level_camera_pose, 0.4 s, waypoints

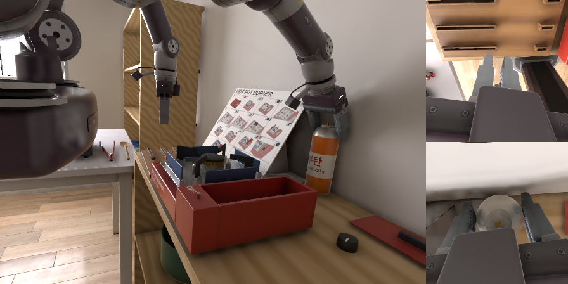R 321 94 654, 43 87 25, 50 0 -87, 65. L -150 114 795, 0 100 -1, 16 -1 -99, 14. Base. Camera 262, 2 22 98, 100 -7 0
R580524414543587525550500413065 L462529449500600499516499401014 B500500500

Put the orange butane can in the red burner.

R580523413543587525550500414055
